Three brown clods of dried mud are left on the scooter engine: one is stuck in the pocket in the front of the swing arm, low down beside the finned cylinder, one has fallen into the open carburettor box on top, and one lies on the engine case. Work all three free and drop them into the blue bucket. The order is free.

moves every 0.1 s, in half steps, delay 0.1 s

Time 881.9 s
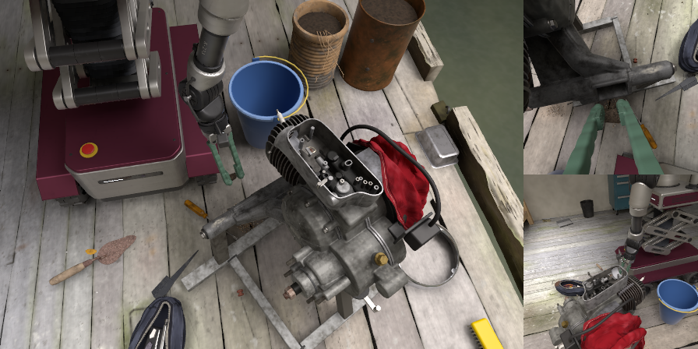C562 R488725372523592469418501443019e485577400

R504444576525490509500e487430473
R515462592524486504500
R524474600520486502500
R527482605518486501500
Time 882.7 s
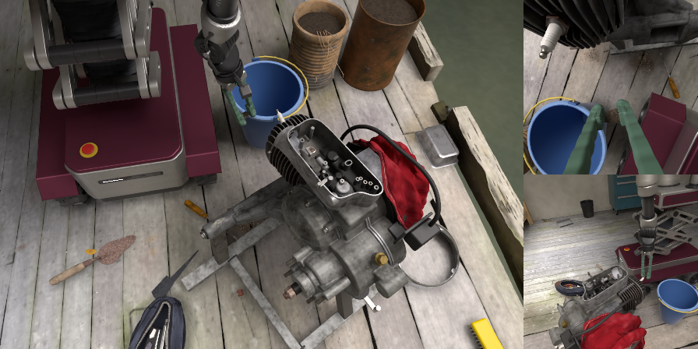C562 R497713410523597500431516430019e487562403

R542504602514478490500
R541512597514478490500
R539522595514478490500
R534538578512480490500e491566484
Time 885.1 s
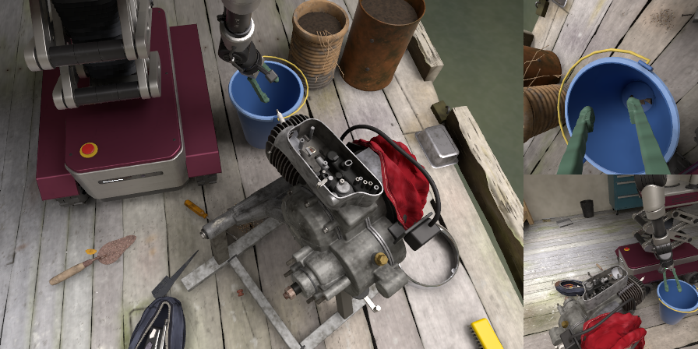C562 R513723444534591525458539418069e489579406

R501400486495498503527
R502400488497498504500
R502408488497500504500
R501444494
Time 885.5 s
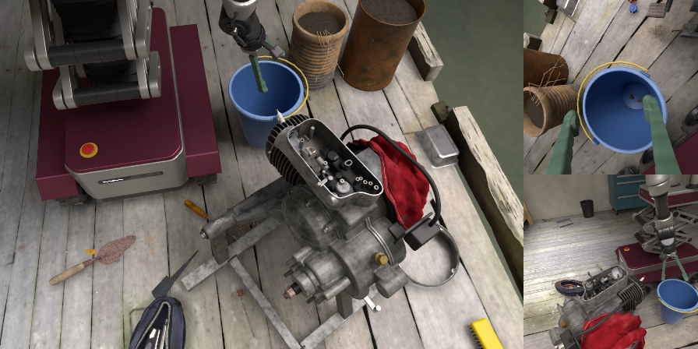C562 R513702440532592523458535417096e489556408

R500482500
R500500502
hold
hold
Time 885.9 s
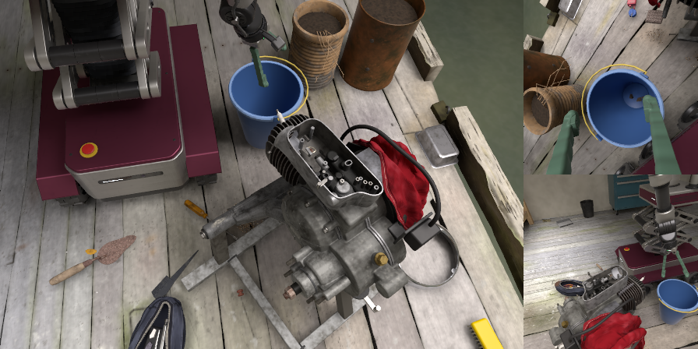C562 R513700440532592523458535416096e489554408

hold
hold
hold
hold
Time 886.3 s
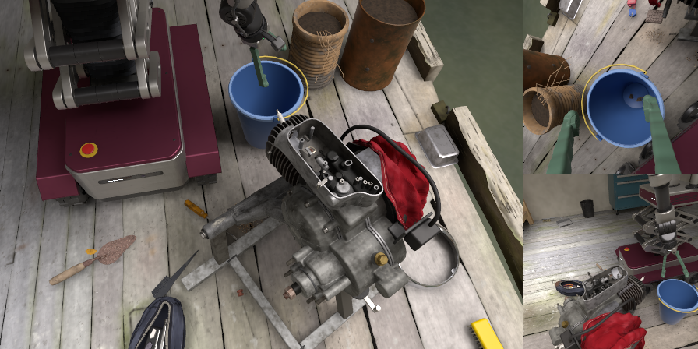C562 R513700440532592523458535416096e489554408

hold
hold
hold
hold
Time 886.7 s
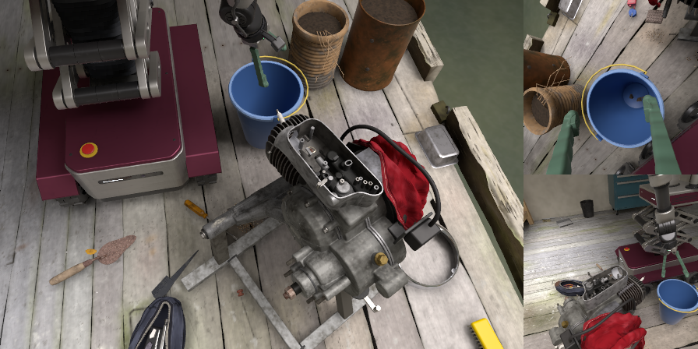C562 R513700440532592523458535416096e489554408

done
